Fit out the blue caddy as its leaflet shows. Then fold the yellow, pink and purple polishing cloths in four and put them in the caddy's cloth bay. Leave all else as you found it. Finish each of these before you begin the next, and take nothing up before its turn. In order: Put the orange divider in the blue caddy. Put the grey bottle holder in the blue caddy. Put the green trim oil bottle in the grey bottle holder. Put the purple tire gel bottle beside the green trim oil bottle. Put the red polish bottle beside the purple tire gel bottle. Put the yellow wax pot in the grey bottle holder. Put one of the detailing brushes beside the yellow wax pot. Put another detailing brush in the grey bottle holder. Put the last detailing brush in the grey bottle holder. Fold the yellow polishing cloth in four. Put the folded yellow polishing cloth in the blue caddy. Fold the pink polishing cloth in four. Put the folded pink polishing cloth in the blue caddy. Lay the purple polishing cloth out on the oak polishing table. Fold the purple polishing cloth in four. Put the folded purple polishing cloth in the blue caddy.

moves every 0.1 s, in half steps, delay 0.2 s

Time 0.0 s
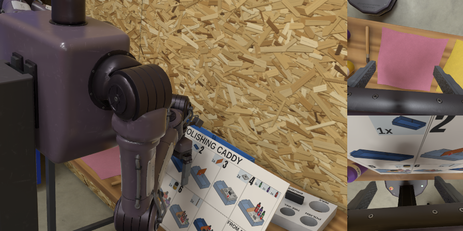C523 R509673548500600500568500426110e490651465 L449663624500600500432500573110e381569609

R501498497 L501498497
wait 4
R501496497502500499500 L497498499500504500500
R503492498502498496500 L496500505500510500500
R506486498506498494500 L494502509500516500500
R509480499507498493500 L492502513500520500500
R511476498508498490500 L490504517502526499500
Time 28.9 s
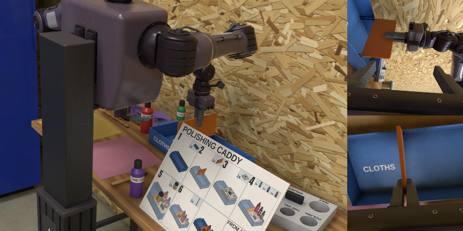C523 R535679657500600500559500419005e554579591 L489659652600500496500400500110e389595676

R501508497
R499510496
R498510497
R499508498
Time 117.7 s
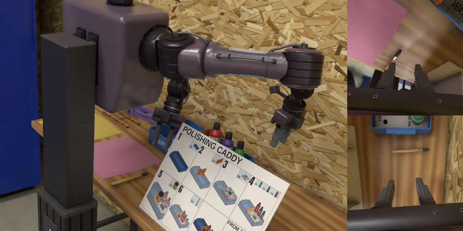C523 R594658585486598515574500568040e576572508 L499687618475588459589505454035e465586682

L468518474493530500500
L468520474493530500500
L469520475494528502500
L471520479496524501500
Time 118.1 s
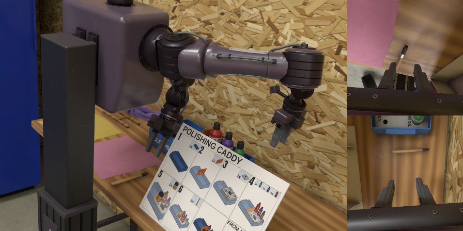C523 R594658585486598515574500568040e576572508 L492692612464585462575503434032e471589678

L473524482497518499500
L476524482497512499497
L480524485497508499500
L485520488
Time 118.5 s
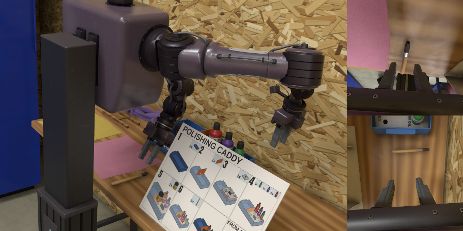C523 R594658585486598515574500568040e576572508 L487697607458584466565501424032e475592674

L488514493500502500500
L491510497
L494506499
L497502499
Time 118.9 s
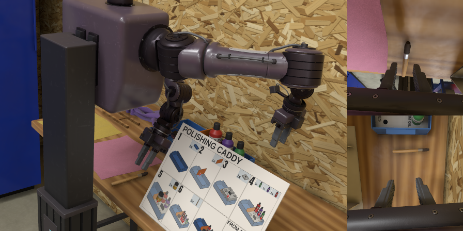C523 R594658585486598515574500568040e576572508 L484701606457584466563500422029e476595672

hold
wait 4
L498500501
hold
hold
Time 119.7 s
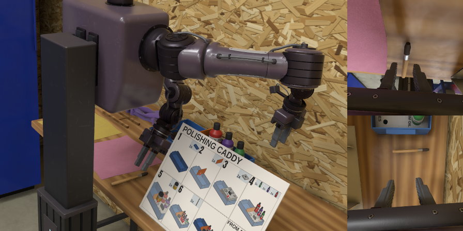C523 R594658585486598515574500568040e576572508 L484701606457584466563500422029e476595672

hold
L496502498
L495504496
L492508496
L492508496
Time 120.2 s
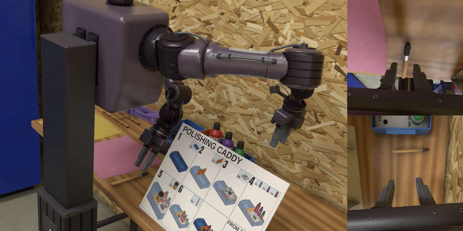C523 R594658585486598515574500568040e576572508 L484702605457584466563500422029e476596672

L494508495
L494508495
L492508496e504504495
L492508496e505498497
